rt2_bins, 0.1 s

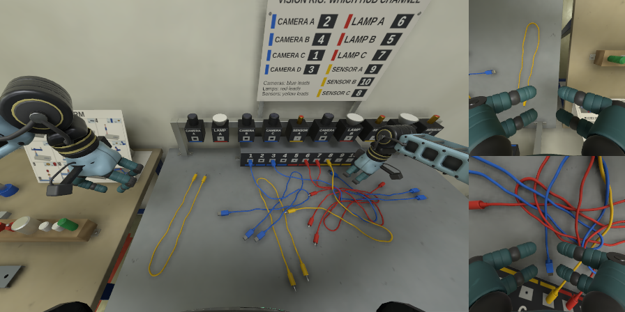R 497 -483 51, 0 0 -100, -49 87 0, 24, tips 19 -20 109, 19 20 109, -19 21 109, -19 -21 109. L 346 286 236, -1 0 -100, 0 100 0, 25, tips 19 21 109, 19 -21 109, -19 -21 109, -19 21 109. Base. Head 0 47. Camera 133 -1 574, 68 0 -73, 0 -100 0

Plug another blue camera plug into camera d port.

0 128 128 128 128 128 128 200 128 128 128 128 128 128 128 128 128 128 128 128 128 128 128 128 128 128 196 128 128 128 128 128 128 128 128 128 128 128 128 128 128 128 128 128
